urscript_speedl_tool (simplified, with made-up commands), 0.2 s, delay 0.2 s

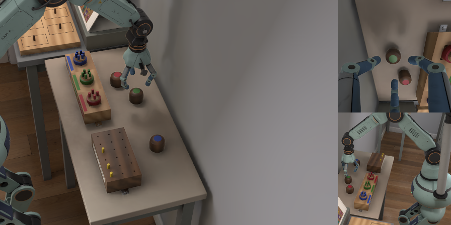R -20 1328 1409, -1 100 0, -98 -1 22, 70, tips 0 -43 147, 37 22 147, -37 21 147. Base. Camera 1427, 5 72 69, 100 -7 0

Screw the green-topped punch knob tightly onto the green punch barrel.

speedl(in_tool([0.004, 0.001, 0.012, 0.00, -0.02, -0.02]), a=5)
rq_move(130)
set_thumb([0.000, 0.000, 0.000])
set_index([0.000, 0.000, 0.000])
set_middle([0.000, 0.000, 0.000])
set_base([0.000, 0.000, 0.00])
